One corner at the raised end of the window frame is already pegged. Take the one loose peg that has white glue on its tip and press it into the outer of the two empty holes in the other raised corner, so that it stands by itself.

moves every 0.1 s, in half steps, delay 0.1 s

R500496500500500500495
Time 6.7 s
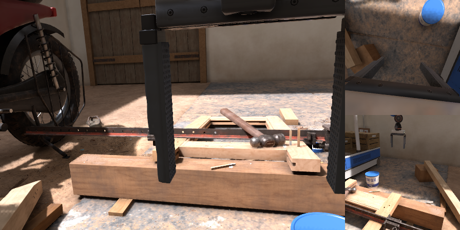C513 R515528308500600500597500477128

R503498512
R504500534500498500490
R507502562498492500500
R511504588494484501484
R514504599490476502500
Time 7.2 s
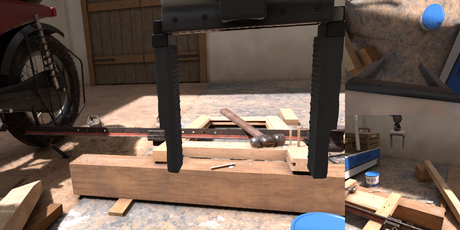C513 R516529318500600499598500480112

R514504599488470501495
R513504596488468501500
R512506592488466501495
R514506591489464499500
R514508591489464497495
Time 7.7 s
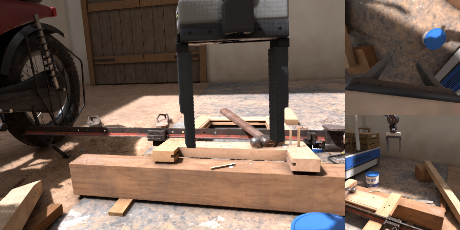C513 R519531346501599486599500512102

R514508591487466497500
R512508590487466497495
R514510589489464497500
R514512589490464494495
R511510588490464494500
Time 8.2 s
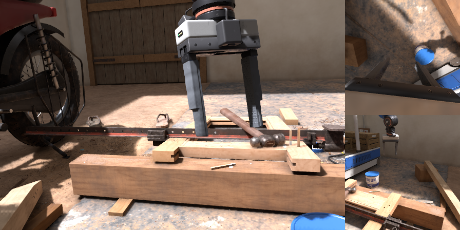C513 R522534368509597477591501540087

R511512586490466494494
R511512586490466492500
R512514583490464492495
R510514582492464492500
R510514582491466490495
